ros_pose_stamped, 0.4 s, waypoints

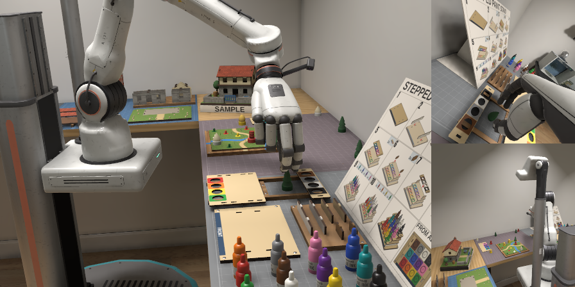R 585 -255 75, 0 0 -100, 18 -98 0, 39, tips 21 36 177, 34 96 178, 9 97 178, -14 57 94, -31 55 84. Base. Camera 542 -1332 464, -11 95 -30, 99 10 -5
pose: {position: {x: 0.5850, y: -0.2551, z: 0.0752}, orientation: {x: -0.996, y: -0.090, z: -0.003, w: 0.001}}
gripper: {position: 0.0389}
thumb: {thumb_x: 0.0211, thumb_y: 0.0364, thumb_z: 0.1770}
index: {index_x: 0.0342, index_y: 0.0963, index_z: 0.1784}
middle: {middle_x: 0.0087, middle_y: 0.0968, middle_z: 0.1780}
ring: {ring_x: -0.0139, ring_y: 0.0573, ring_z: 0.0939}
little: {little_x: -0.0306, little_y: 0.0554, little_z: 0.0843}
base: {forward: 0.0000, left: 0.0000, turn_left: 0.000}

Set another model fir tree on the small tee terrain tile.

pose: {position: {x: 0.5851, y: -0.2531, z: 0.0548}, orientation: {x: -0.996, y: -0.086, z: 0.001, w: 0.002}}
gripper: {position: 0.0274}
thumb: {thumb_x: 0.0211, thumb_y: 0.0433, thumb_z: 0.1770}
index: {index_x: 0.0342, index_y: 0.0893, index_z: 0.1784}
middle: {middle_x: 0.0087, middle_y: 0.0918, middle_z: 0.1780}
ring: {ring_x: -0.0139, ring_y: 0.0574, ring_z: 0.0938}
little: {little_x: -0.0299, little_y: 0.0557, little_z: 0.0839}
